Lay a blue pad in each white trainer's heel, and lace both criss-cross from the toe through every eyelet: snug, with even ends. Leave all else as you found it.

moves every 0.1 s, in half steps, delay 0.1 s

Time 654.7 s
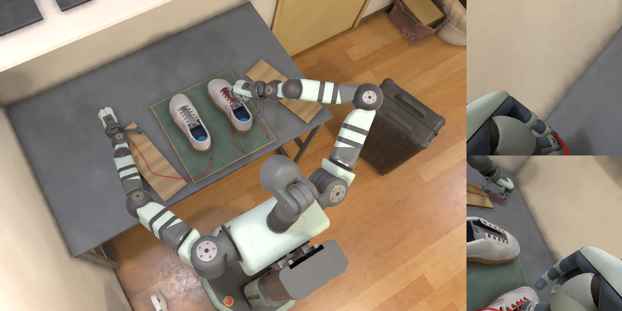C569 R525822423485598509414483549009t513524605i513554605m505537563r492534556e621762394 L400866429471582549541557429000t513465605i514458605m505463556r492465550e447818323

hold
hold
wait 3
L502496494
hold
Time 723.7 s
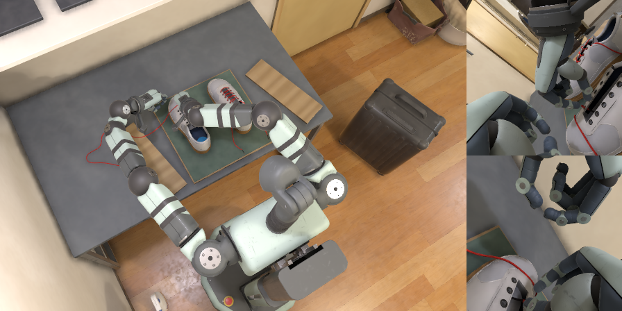C569 R476846425508599513446493584002t513528604i513550605m505537562r491533555e545770381 L456835422524595519434531432000t515470591i516452592m505464563r492466556e454791334

Ri499504501
hold
hold
hold
hold
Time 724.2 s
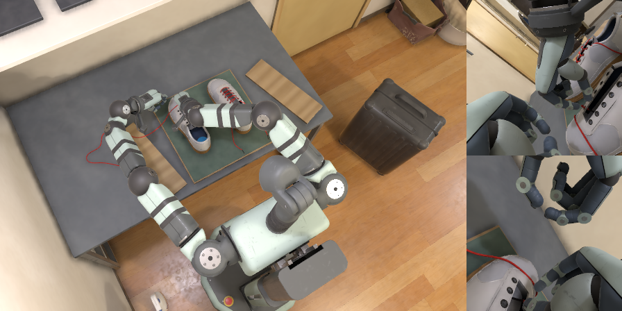C569 R476846425508599513446493584005t513527604i513552605m505537563r492533556e545770381 L456835422524595519434531432000t515470591i516452592m505464563r492466556e454791334

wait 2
Re504518514
Re510532526
R506502499e511540530
Re511542527
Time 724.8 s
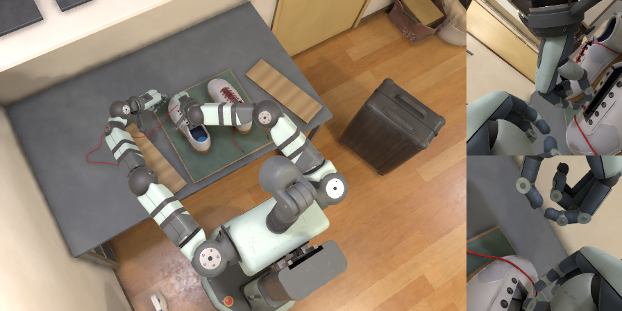C569 R476846425508599514446493584005t513527604i513552605m505537563r492533556e546772384 L456835422524595519434531432000t515470591i516452592m505464563r492466556e454791334

Re508544525
Re508546522
Re506548518
Re506550515
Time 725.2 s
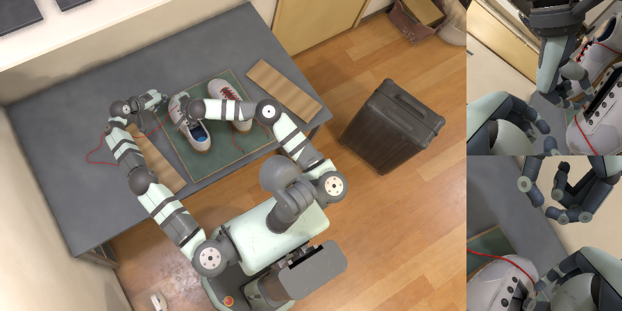C569 R476846425508599514446493584005t513527604i513552605m505537563r492533556e549781389 L456835422524595519434531432000t515470591i516452592m505464563r492466556e454791334

R503500497e501548511
Re504548508
R503500497500498500500e501548508
Re501544506
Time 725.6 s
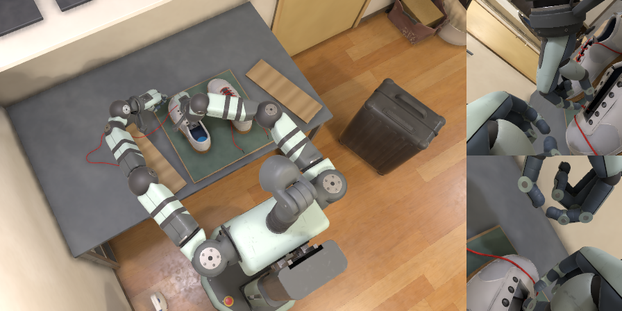C569 R476846425508599514446493584005t513527604i513552605m505537563r492533556e550790392 L456835422524595519434531432000t515470591i516452592m505464563r492466556e454791334

Re499546504
Re498548499
Re498548496
Re498546493
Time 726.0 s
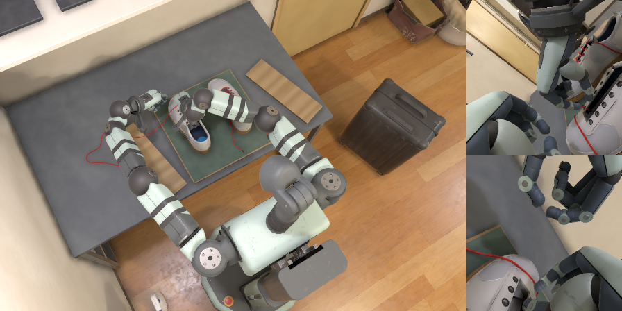C569 R476846425508599514446493584005t513527604i513552605m505537563r492533556e551800393 L456835422524595519434531432000t515470591i516452592m505464563r492466556e454791334

R501498496e496544489
Re496546486
Re499546492
Ri500499500e500542490
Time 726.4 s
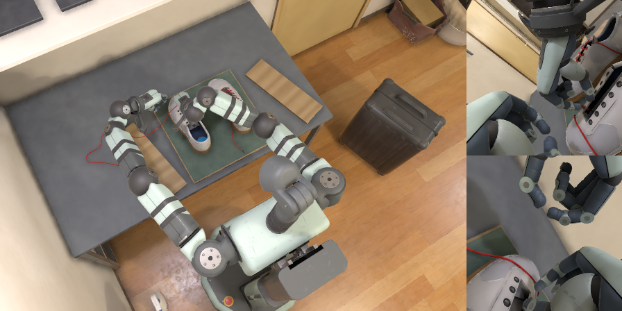C569 R476846425508599514446493584005t513527604i513552605m505537563r492533556e550809391 L456835422524595519434531432000t515470591i516452592m505464563r492466556e454791334

R503500497504498495500
R503502497508496491500t500505499i501495498m500500499r500501499
R499504494514494483500t500502500i500499500m500500499
R499508492520494475500i500498500e479490488
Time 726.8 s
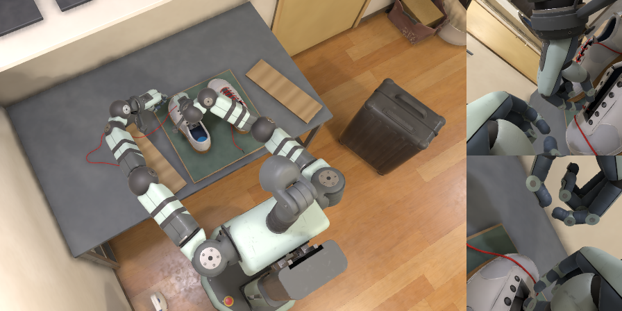C569 R476847425512598517444492583001t513529604i513549604m505537562r491534555e549814389 L456835422524595519434531432000t515470591i516452592m505464563r492466556e454791334

R499510492524492471500t500504499i500495499m500500498r500500499e477490481
R501512493524492471500t500499501i500501501m500500501r500500501
R501512496520494475500t500500501i500499500m500500501
R503514497514496483500t500504499i500497499m500499500r500500499
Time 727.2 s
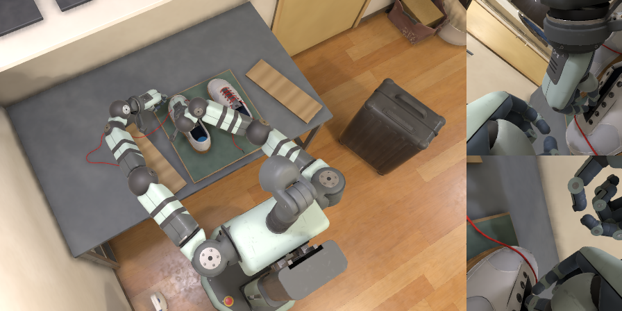C569 R476849424530589533438492578000t513530604i513548605m505537562r492534555e545812386 L456835422524595519434531432000t515470591i516452592m505464563r492466556e454791334

R504514498508496491500t500499500i500502500m500500501r500499500
R507516501
R509516502m500500501r500500501
R509514502
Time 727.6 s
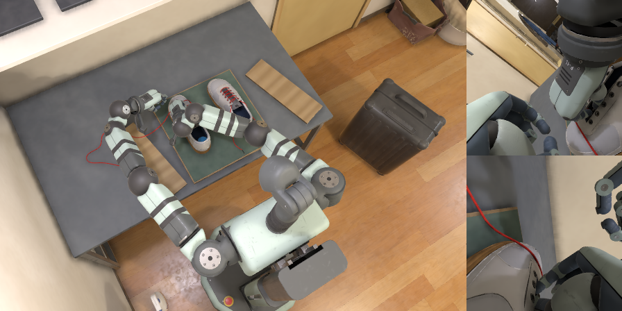C569 R476853425535586538436492576000t513530604i513549605m505537563r492533555e543812385 L456835422524595519434531432000t515470591i516452592m505464563r492466556e454791334

R507512504
R509508505
R510506503t501499501
hold
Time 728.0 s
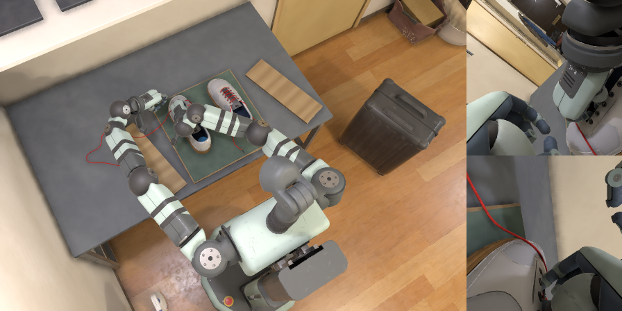C569 R477854426535586538436492576001t512529604i513550605m505536563r492534556e545813386 L456835422524595519434531432000t515470591i516452592m505464563r492466556e454791334

hold
Rt502498501
Rt502501500i500500501
Rt501505500i500496500
R503504500
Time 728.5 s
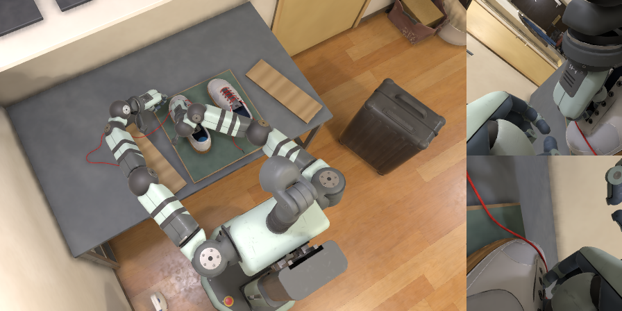C569 R477855426535586538436492576001t511530605i513550606m505536563r492534556e545813386 L456835422524595519434531432000t515470591i516452592m505464563r492466556e454791334

Rt502506500i501494500
R504502498500500500500t502506500i501495500
Rt502506500i501494499
Rt501507499i501492498
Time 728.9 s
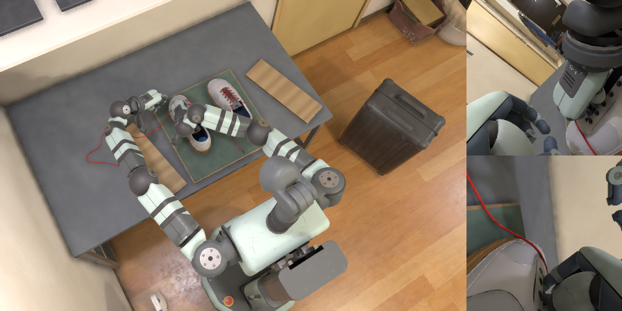C569 R477855426535585539436491576000t511534605i514546606m505536563r492534556e545813386 L456835422524595519434531432000t515470591i516452592m505464563r492466556e454791334

R504504498500500500500t502506498m500500499
Rt502511497i502487496m500500497r500500498
R504502498t503512497
Rm500500497r500500497
